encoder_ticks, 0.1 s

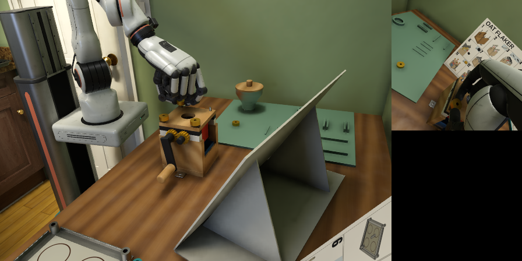R joints 40 -6 115 15 49 -59, 503 -257 148, 0 0 -100, 99 -16 0, 9, tips 24 44 154, 25 85 156, 9 64 89, -15 60 80, -31 59 73. Torso joints 409. Base. Camera 763 -972 463, -26 85 -46, 96 27 -6
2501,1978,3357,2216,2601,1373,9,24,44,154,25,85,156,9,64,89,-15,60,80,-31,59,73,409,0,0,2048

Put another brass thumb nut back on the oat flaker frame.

2501,1978,3357,2216,2601,1373,0,26,50,153,26,80,153,9,64,89,-15,61,79,-31,59,73,409,0,0,2048
